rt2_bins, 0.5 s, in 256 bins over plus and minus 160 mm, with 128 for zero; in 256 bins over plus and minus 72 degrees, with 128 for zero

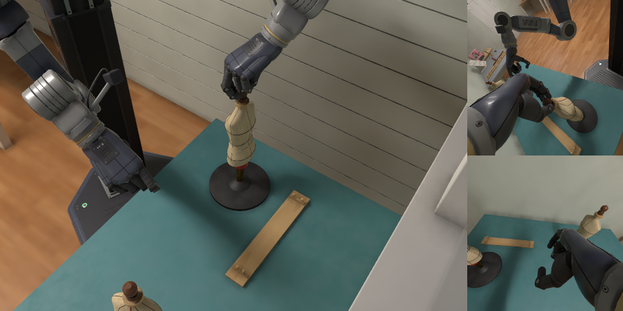R 491 -57 272, -4 42 -91, 100 9 0, 30, tips 16 16 107, 16 78 108, 6 44 74, -10 40 66, -22 40 59. L 431 195 338, 0 0 -100, 15 99 0, 11, tips 18 -34 124, 24 -60 125, 7 -61 125, -10 -43 56, -22 -42 51. Base. Camera 1048 -194 989, -55 33 -77, 51 86 1

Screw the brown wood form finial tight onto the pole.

0 128 128 128 128 128 128 175 128 128 128 128 128 128 128 128 128 128 128 128 128 128 128 129 128 128 128 128 89 255 126 129 129 128 128 128 128 128 128 128 128 128 128 128 128 128 128 128
